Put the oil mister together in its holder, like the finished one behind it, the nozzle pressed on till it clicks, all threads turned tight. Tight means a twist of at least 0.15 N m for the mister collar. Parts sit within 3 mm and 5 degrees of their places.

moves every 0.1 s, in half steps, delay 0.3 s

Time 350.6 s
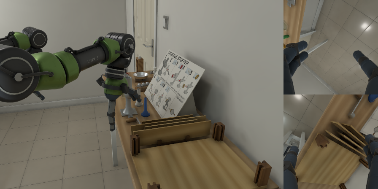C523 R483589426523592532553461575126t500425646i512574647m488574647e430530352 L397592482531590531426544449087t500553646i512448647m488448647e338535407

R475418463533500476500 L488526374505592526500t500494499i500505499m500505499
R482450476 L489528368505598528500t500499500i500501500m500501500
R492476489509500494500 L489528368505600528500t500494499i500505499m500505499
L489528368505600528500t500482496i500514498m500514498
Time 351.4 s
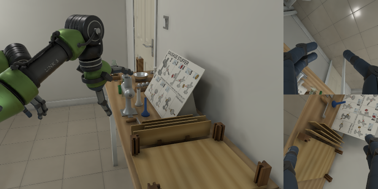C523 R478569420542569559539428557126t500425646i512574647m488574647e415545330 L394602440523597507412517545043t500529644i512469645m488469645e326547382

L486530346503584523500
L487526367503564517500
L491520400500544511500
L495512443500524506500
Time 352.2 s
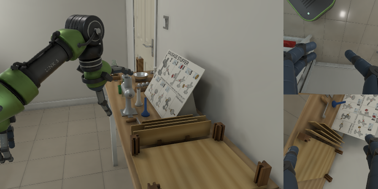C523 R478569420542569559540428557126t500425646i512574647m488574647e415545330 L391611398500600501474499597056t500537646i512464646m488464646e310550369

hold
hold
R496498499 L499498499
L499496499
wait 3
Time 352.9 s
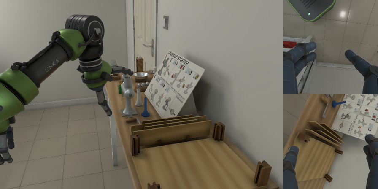C523 R478569420542569559540428557126t500425646i512574647m488574647e415545330 L391611398500600500474500597056t500537646i512464646m488464646e310550368

hold
B502502498
B505506496
L497500500 B508511493
R497498503 B511515491
B515518489
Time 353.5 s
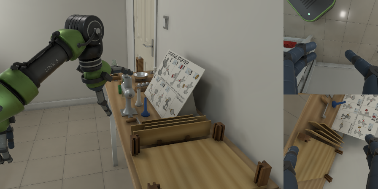C523 R478569420542569559540428557126t500425646i512574647m488574647e415545330 L391610398500600500474500597056t500537646i512464646m488464646e310550369

B518522486
B521526483
B524529481
B527532479
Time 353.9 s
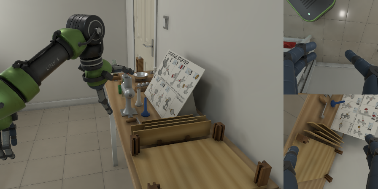C523 R478569423543569558541428556126t500425646i512574647m488574647e413545335 L391610403500600500477500597056t500537646i512464646m488464646e309550376

B529535477
B532539474
B535542473
B537545471
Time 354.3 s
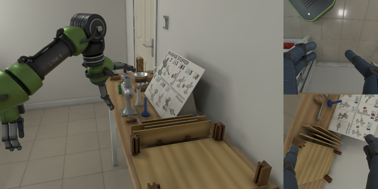C523 R480569430546569556544428553126t500425646i512574647m488574647e410545346 L391610415500600500482500598056t500537646i512464646m488464646e308550393

B539547469
B541549467
B543551466
B545553465
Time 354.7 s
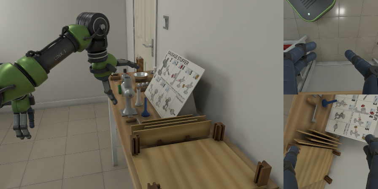C523 R482569440550569552548428550126t500425646i512574647m488574647e406545362 L392610432500600500489500599056t500537646i512464646m488464646e308550416

B547555464
B548557463
B548558462
B549559461
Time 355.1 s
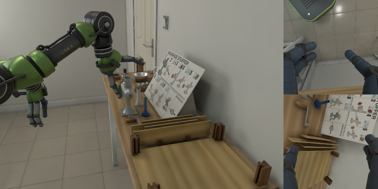C523 R486569452555569547553428545126t500425646i512574647m488574647e403545382 L396610453500600500499500600056t500537646i512464646m488464646e311550446

B550559461
B551560460
B551560460
B551560460
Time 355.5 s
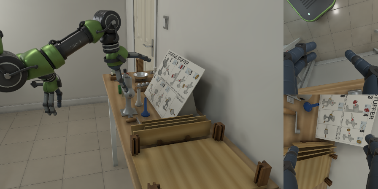C523 R492569466560569541557428539126t500425646i512574647m488574647e401545405 L403610477500600500510500599056t500537646i512464646m488464646e317550478

B551559461
B551559461
B550559461
B549558462
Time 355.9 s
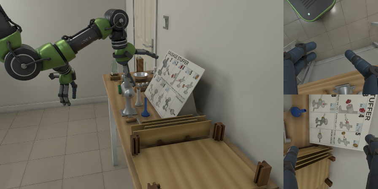C523 R500569480564569533561428532126t500425646i512574647m488574647e403545429 L413610501500600500522500598056t500537646i512464646m488464646e328550512

B547556463
B546554464
B544553465
B543551466
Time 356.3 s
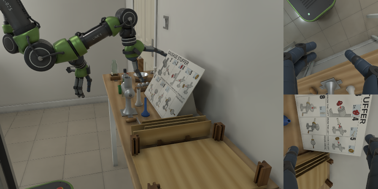C523 R510569492568569526564428525126t500425646i512574647m488574647e407545452 L425611523500600500532500595056t500537646i512464646m488464646e342550543

B541549468
B539546469
B536544471
B534541473
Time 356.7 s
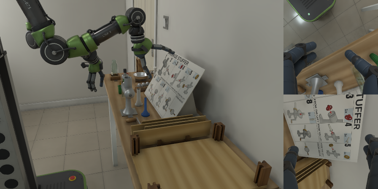C523 R520569502570569519567428518126t500425646i512574647m488574647e413545473 L438610541500600500542500591056t500537646i512464646m488464646e357550570

B532539475
B529535477
B526532479
B523528482
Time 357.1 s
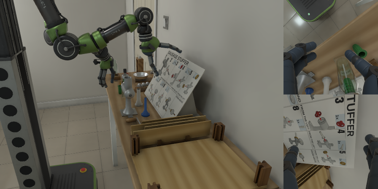C523 R528569509571569513568428513126t500425646i512574647m488574647e420545490 L451611555500600500549500587056t500537646i512464646m488464646e373550591

B520525484
B517521486
B514517489
B511513491
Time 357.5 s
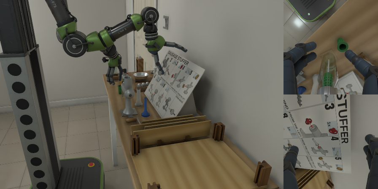C523 R535569514572569508569428508126t500425646i512574647m488574647e426545501 L461611565500600500555500584056t500537646i512464646m488464646e385550606

B507510494
B504506496
hold
R496498499
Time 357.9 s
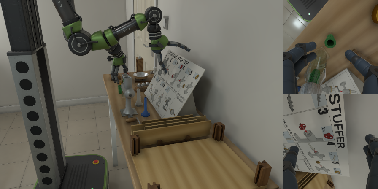C523 R539569517572569506569428506126t500425646i512574647m488574647e429545507 L466611570500600500557500582056t500537646i512464646m488464646e392550613

hold
hold
hold
hold
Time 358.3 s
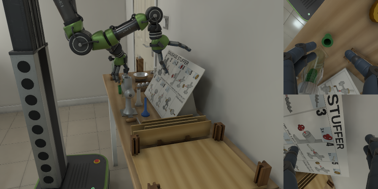C523 R539568517572569505569428506126t500425646i512574647m488574647e430545509 L467610571500600500558500581056t500537646i512464646m488464646e393550615

hold
hold
hold
L492508500t500497500i500502500m500502500
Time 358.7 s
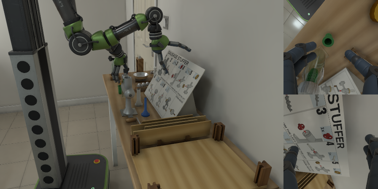C523 R540569517572569506569428505126t500425646i512574647m488574647e430545509 L467610570500600500558500581056t500537646i512464646m488464646e393550614

L486520500t500495500i500505500m500505500
L483542500t500495500
L484556501t500495500i500505500m500505500
L490558501t500495500i500505500m500505500
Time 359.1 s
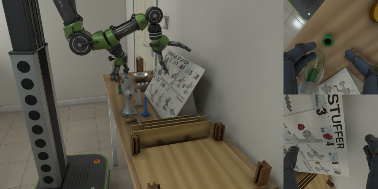C523 R539569517572569506569428505126t500425646i512574647m488574647e430545509 L467611571500600500558500581055t500537646i512464646m488464646e393550615

L494548500t500495500i500505500m500505500
L497528500t500494500i500505500m500505500
Lt500494500i500505500m500505500
L497502500t500494500i500505500m500505500
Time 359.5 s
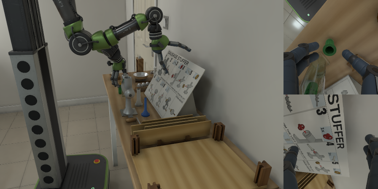C523 R539569517572569506569428505126t500425646i512574647m488574647e430545509 L465619571500600500558500581044t500531646i512470647m488470647e393550615

Lt500494500i500505500m500505500
Lt500494500i500505500m500505500
Lt500494500i500505500m500505500
Lt500494500i500505500m500505500
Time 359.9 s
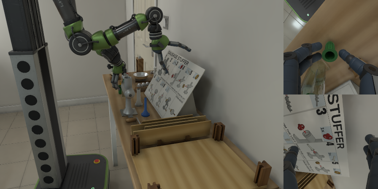C523 R540569517572569506569428505126t500425646i512574647m488574647e430545509 L465623570500600500558500581031t500524646i512476646m488476646e393550615

Lt500494500i500505500m500505500
Lt500494500i500505500m500505500
Lt500499500i500505500m500501500
Lt500497498i500501499m500502499
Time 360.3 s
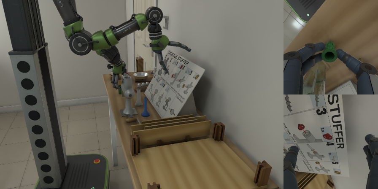C523 R539569517572569506569428505126t500425646i512574647m488574647e430545509 L465623570500600500558500581018t500517646i512481646m488481646e393550615

Lt500494497i500503498m500504498
Lt500490496i500505498m500507498
L499496501i500506498m500507498
L499476501
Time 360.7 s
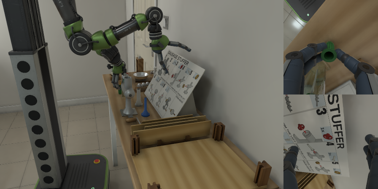C523 R540569517572569506569428505126t500425646i512574647m488574647e430545509 L465623570500600500558500581015t500515646i512484647m488483647e393550615

L499454504500498500500i500507498
L494438523500492500500
L487434549500484500500
L477430585500474500500
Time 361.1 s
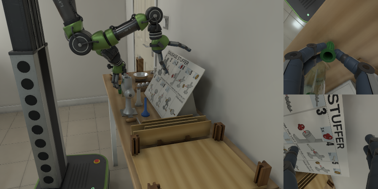C523 R540569517572569506569428505126t500425646i512574647m488574647e430545509 L465622571500600500558500581013t500513645i512484646m488483647e393550615

L471428610500468500500
L466426626500464500500
L466426631500460500500
L466426634500458500500
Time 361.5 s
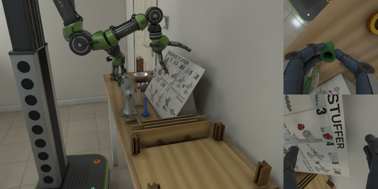C523 R540569517572569506569428505126t500425646i512574647m488574647e430545509 L463611577500600500551500586012t500513645i512484646m488483647e388550619

L469426634500458500500
L470428635500458500500
L470430635501460501500
L468432635501462501500
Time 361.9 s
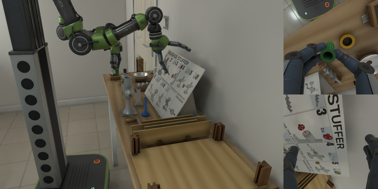C523 R539569517572569506569428506126t500425646i512574647m488574647e430545509 L458598599500600499531501595012t500513645i512484646m488483647e376549624

L468438633501464501500
L472454614501472501500
L478470592503480500500
L487486555503490500500
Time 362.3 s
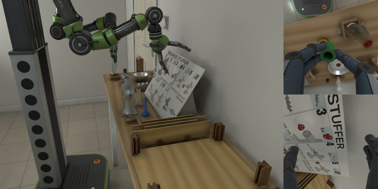C523 R539569517572569506569428505126t500425646i512574647m488574647e430545509 L453586623500600498507502600012t500513645i512484646m488483647e368547620

L493494527
hold
L499500501
hold
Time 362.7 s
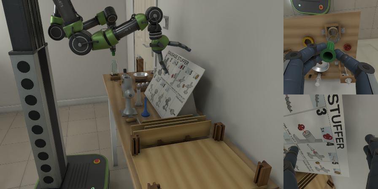C523 R539569517572569506569428505126t500425646i512574647m488574647e430545509 L449580639500600498493502600012t500513645i512484646m488483647e367547614

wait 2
L499522501496500499500
L497544503490500496500
L496562504t500493497m500508497
L497564503
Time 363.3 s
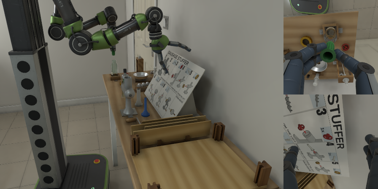C523 R539569517572569506569428505126t500425646i512574647m488574647e430545509 L449580640500600498493502600012t500513645i512484646m488483647e367547613

L497560500
L499554499
L499536499
hold
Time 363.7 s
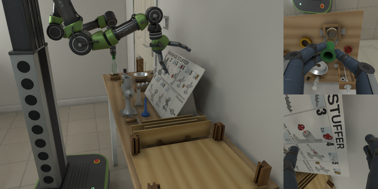C523 R539569517572569506569428505126t500425646i512574647m488574647e430545509 L449588641502600494493506600012t500513645i512484646m488483646e365546612

hold
hold
L497500500t500494498i500505498m500505498
L497502500t500498499i500502499m500502499
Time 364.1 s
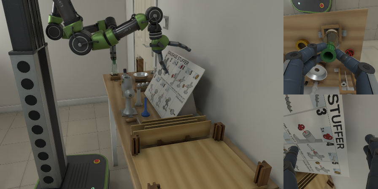C523 R540569517572569506569428505126t500425646i512574647m488574647e430545509 L449596641502600494493506600012t500513645i512484646m488484646e364546612

Lt500501500i500499500m500499500
L497504500t500502500i500498500m500498500
L497504500t500503500i500496500m500496500
L497506500t500504500i500495501m500495500
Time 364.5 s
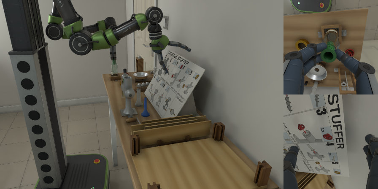C523 R539569517572569506569428505126t500425646i512574647m488574647e430545509 L449596641502600494493506600013t500514645i512484646m488483646e364546612

L497502500t500511500i500491501m500492500
L497494500t500512500i500494500m500495500
L500478500t500509500i500496500m500498500
L503460503t500502500
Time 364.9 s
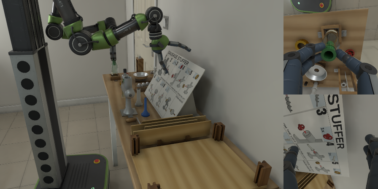C523 R539569517572569506569428505126t500425646i512574647m488574647e430545509 L449597641502600494493506600021t500518645i512480646m488479646e364546612

L521450513
L546448527t500498500
L580454545503498500500
L607460560504498501500
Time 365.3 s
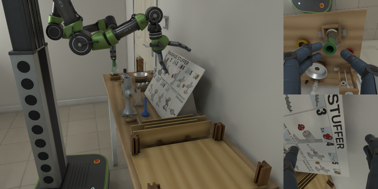C523 R539569517572569506569428505126t500425646i512574647m488574647e430545509 L449593641502600494493506600035t500527645i512476646m488476646e364546612

L625466570506500503500
L632474575506500503500
L631484573507500501500
L624494569
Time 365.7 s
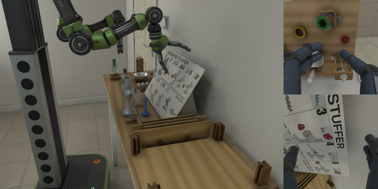C523 R539569517572569506569428505126t500425646i512574647m488574647e430545509 L463585649502600495492505600033t500526645i512476646m488476646e379549614

L601508558506500500500
L576520543
L542536526
L517542511
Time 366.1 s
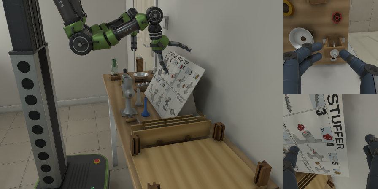C523 R540569517572569505569428506126t500425646i512574647m488574647e430545509 L486583662500600498492502600033t500526645i512476646m488476646e404549620

L501534501
hold
hold
hold
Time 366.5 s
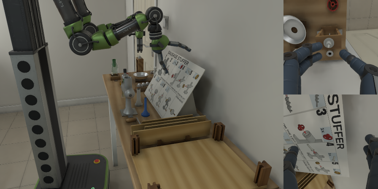C523 R540569517572569506569428506126t500425646i512574647m488574647e430545509 L494589666500600500492500600033t500526645i512476646m488476646e414547624

hold
L500510497t500495500i500505500m500504500
L501522496
L501530496t500495500m500504500
L500532497t500495500i500505500m500504500
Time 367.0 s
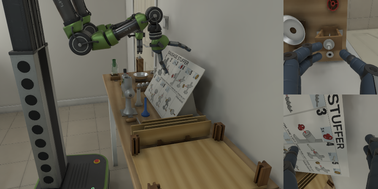C523 R539569517572569506569428505126t500425646i512574647m488574647e430545509 L494590666500600500492500600033t500526645i512476646m488476646e413547623

L499530499t500495500i500505500m500504500
L499526499t500495500m500504500
L497518500t500495500i500505500m500504500
Lt500495500i500505500m500504500
